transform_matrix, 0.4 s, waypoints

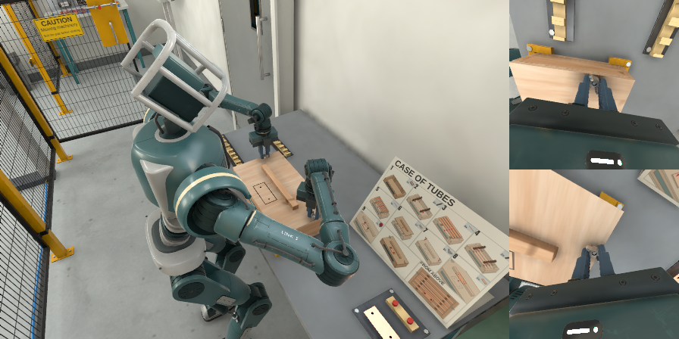R 384 -164 108, 0 0 -100, 62 -79 0, 16. L 386 217 107, -1 1 -100, 100 -8 -1, 17. Base. Camera -36 -741 941, 27 70 -66, 90 -42 -8
right matrix: 0.786 0.618 -0.001 0.384 0.618 -0.786 0.004 -0.164 0.002 -0.004 -1.000 0.108; gripper: 0.016
left matrix: 0.079 0.997 -0.006 0.386 0.997 -0.079 0.014 0.217 0.014 -0.007 -1.000 0.107; gripper: 0.017
base: 0.000 0.000 0.000

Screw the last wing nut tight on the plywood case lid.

right matrix: 0.972 -0.234 0.003 0.384 -0.234 -0.972 0.003 -0.164 0.002 -0.004 -1.000 0.109; gripper: 0.009
left matrix: 0.835 0.551 -0.007 0.386 0.551 -0.835 0.012 0.216 0.001 -0.014 -1.000 0.107; gripper: 0.009
